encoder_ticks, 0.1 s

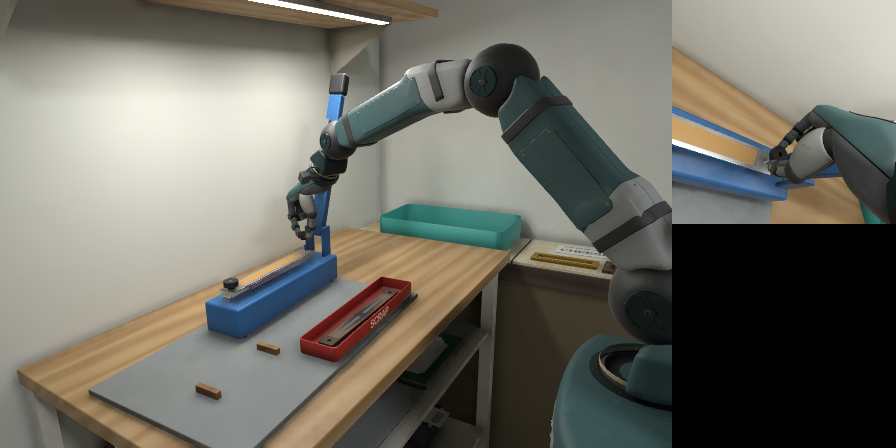R joints 17 35 76 31 0, 719 -181 140, 0 0 -100, 96 -29 0, 10, tips 15 30 124, 15 65 125, 7 45 63. Torso joints 486. Base. Camera 100 649 435, 52 -81 -26, -85 -53 -4
2237,2450,2917,2404,2050,10,15,30,124,15,65,125,7,45,63,486,0,0,2048

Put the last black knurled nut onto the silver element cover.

2237,2455,2926,2390,2050,0,16,44,120,17,52,121,7,44,63,486,0,0,2048
